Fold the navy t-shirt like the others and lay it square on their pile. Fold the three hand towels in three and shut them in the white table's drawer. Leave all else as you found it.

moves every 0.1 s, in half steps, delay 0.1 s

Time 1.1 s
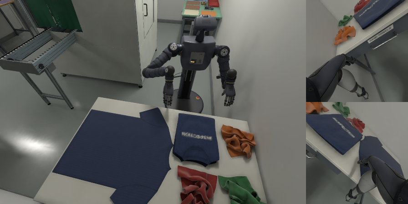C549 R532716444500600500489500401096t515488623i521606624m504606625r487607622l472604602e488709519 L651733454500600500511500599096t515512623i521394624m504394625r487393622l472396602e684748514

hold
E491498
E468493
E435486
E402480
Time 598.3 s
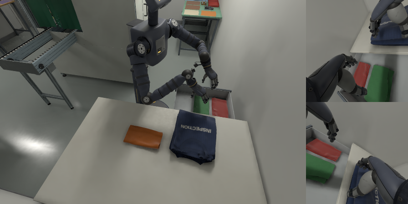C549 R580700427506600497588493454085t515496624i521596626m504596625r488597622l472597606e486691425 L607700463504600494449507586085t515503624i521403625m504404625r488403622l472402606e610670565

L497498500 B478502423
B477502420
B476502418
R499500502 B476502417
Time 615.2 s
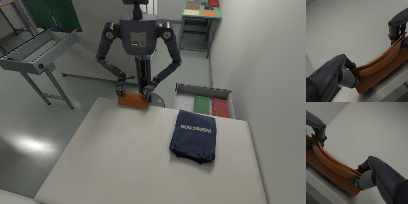C549 R438718458505561421504420440006t516529626i522551626m501550626r487546621l473549609e375697565 L480717449463560429528580553006t515469625i521449626m502447626r488454621l472413610e560704553

R497466478516494501500 L499468486518498491500
R495460476520492501500m503489495 L499466484520498489500
R495458474522490503500i497478490 L499464482522498489500
R495462474522490503500 L497464482522498491500
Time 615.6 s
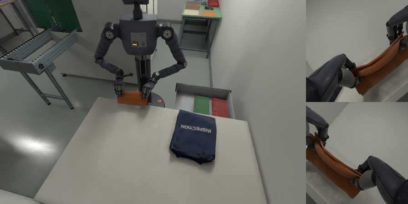C549 R437711454508569428508428431006t517529626i522551626m502549626r488546621l473549609e370695559 L480711446467569435531572562006t515469625i521449626m503448626r488455621l472413610e570699537

R495464472522490503500t503543481 L499462482520498491500t504462483
R495464472522490503500 L499464482520498489500
R495466474522492505500 L499466482520496489500
R495468474522492505500 L499468482520496491500i497522490
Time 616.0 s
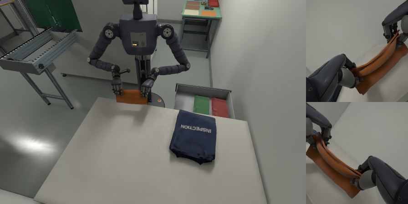C549 R437703449511580441515440422006t517528626i521550626m502549626r488545621l473549609e363689545 L479703443474580446535560572006t515469625i521449626m503448626r488455621l472413610e573694522

R495470474522490505500 L499468482522496491500m502511495
R497472472522490505500 L501470482522496491500
R497474472522492507500 L501472482522496491500
R497476474522492507500 L501474482522496491500m501511495
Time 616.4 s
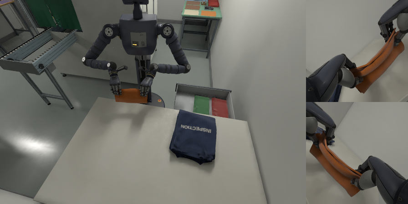C549 R437697444512588454523453415006t517528626i521550626m502548625r488545621l473549609e359682531 L479697440480588458537547580006t516470625i522450626m504448626r488455621l472413610e570690509

R497478474522492507500 L501476482520496491500e482472445
R497482476520494505500m503490495 L503480484518496491500e484476455
L504488490
R496498496504500502500 Lt504460482
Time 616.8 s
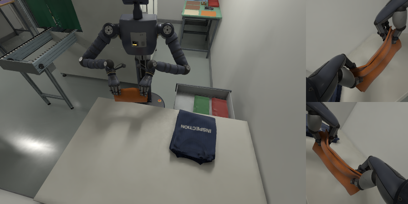C549 R437692439511594469530467410006t518528626i521550626m502548625r488545621l473549609e358676519 L479693437487594470538533587006t516470625i522450626m505449626r488455621l472413610e566686499

R496500500
hold
hold
hold
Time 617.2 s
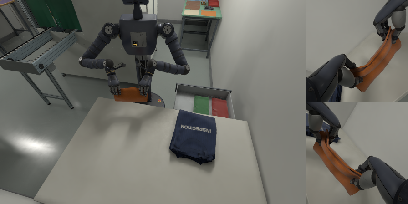C549 R437692439510595470531468410006t518528626i521550626m502548625r488545621l473549609e359675518 L479692437488595471538531587006t516470625i522450626m505449626r488455621l472413610e565685498

hold
B501500503
B503500510
B505500519
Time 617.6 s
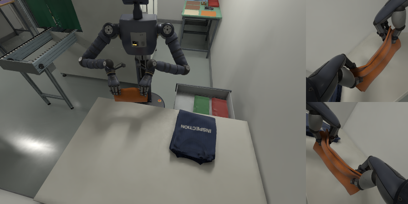C549 R437692439510595470531468410006t518528626i521550626m502548625r488545621l473549609e359675518 L479692437488595471538531587006t516470625i522450626m505449626r488455621l472413610e565685498

B507500529
B509500537
R500502496 B512500544
L506502498 B514501551
